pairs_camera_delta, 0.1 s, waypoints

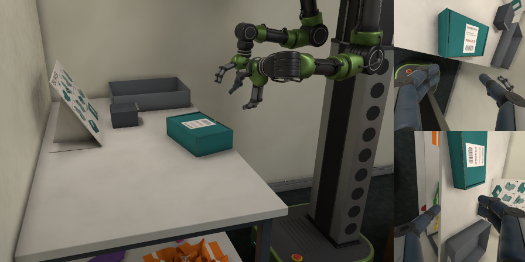R 121 -195 1540, -57 82 -3, -65 -48 -59, 69, tips 0 -44 145, 12 43 147, -12 43 146. L 156 -124 1249, -35 56 75, -41 -81 42, 74, tips 0 46 146, 12 -45 147, -12 -45 147. Base. Camera 1375, 0 -93 -38

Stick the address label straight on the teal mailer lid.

done
